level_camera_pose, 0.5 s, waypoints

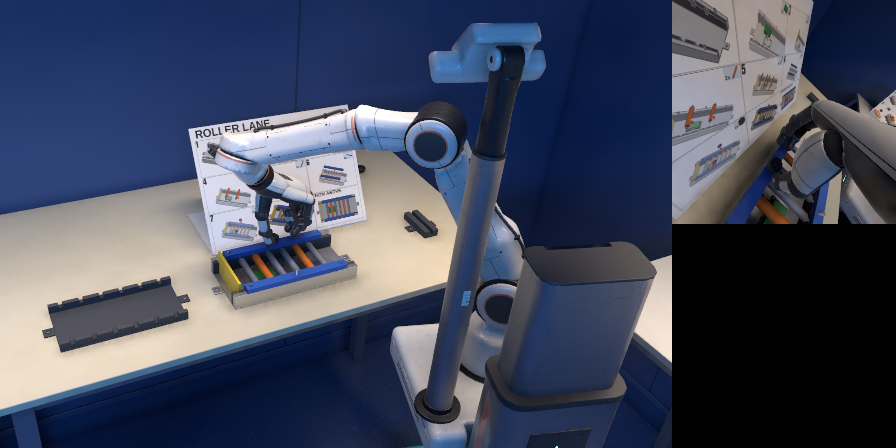R -61 983 1447, 0 100 0, 76 0 66, 48, tips 13 30 176, 33 100 178, 9 99 177, -14 57 94, -31 55 85. Base. Camera 1054, 4 55 84, 100 -7 0
R485746612500600500576500566048t500500500i500500500m500500500r500500500l500500500 B500500500

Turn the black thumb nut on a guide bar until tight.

R481746618500600500576500565039t515511500r500500499l501501500
